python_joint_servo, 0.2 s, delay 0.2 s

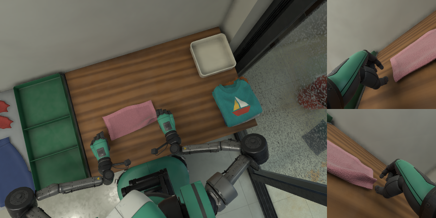R joints 88 70 -123 137 -26 -69 110, 458 -187 38, 56 2 -83, 83 3 56, 13, tips 15 27 124, 15 67 126, 6 43 74, -10 40 66, -21 39 59. L joints 89 48 -124 136 -15 -92 114, 441 115 34, 54 2 -84, -84 -3 -54, 13, tips 15 -27 124, 15 -66 125, 7 -43 74, -10 -41 66, -22 -39 60. Torso joints 203. Base. Camera 301 -155 1164, 16 -5 -99, -32 -95 0
right.servo_j([1.532, 1.228, -2.143, 2.397, -0.460, -1.196, 1.922])
right.gripper.move(0.013)
right.move_thumb(0.015, 0.027, 0.124)
right.move_index(0.015, 0.067, 0.126)
right.move_middle(0.006, 0.043, 0.074)
right.move_ring(-0.010, 0.040, 0.066)
right.move_little(-0.021, 0.039, 0.059)
left.servo_j([1.550, 0.832, -2.164, 2.377, -0.267, -1.606, 1.988])
left.gripper.move(0.013)
left.move_thumb(0.015, -0.027, 0.124)
left.move_index(0.015, -0.066, 0.125)
left.move_middle(0.007, -0.043, 0.074)
left.move_ring(-0.010, -0.041, 0.066)
left.move_little(-0.022, -0.039, 0.060)
torso.move(0.203)
base.move(0.000, 0.000, 0.000)

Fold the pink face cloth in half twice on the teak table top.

right.servo_j([1.616, 1.367, -2.072, 2.432, -0.204, -1.029, 1.751])
right.move_index(0.014, 0.066, 0.126)
right.move_middle(0.006, 0.043, 0.075)
right.move_ring(-0.010, 0.041, 0.066)
right.move_little(-0.021, 0.039, 0.060)
left.servo_j([1.638, 0.997, -2.113, 2.444, -0.099, -1.443, 1.897])
left.move_thumb(0.016, -0.026, 0.124)
left.move_index(0.016, -0.066, 0.125)
left.move_ring(-0.010, -0.041, 0.065)
left.move_little(-0.021, -0.039, 0.060)
